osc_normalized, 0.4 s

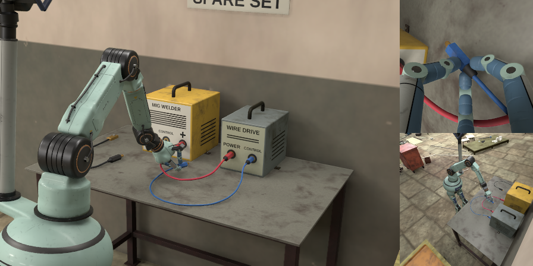R 634 123 45, 69 -10 -71, -70 12 -70, 14, tips 0 -17 146, 14 6 146, -13 5 146. Camera -904 -1107 840, 77 56 -32, 59 -80 2

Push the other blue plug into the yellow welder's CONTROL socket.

[-0.068, 0.242, 0.436, -0.002, -0.055, 0.144, 1.00, 0.000, 0.017, -0.005, -0.025, -0.015, -0.015, 0.028, -0.017, -0.016]
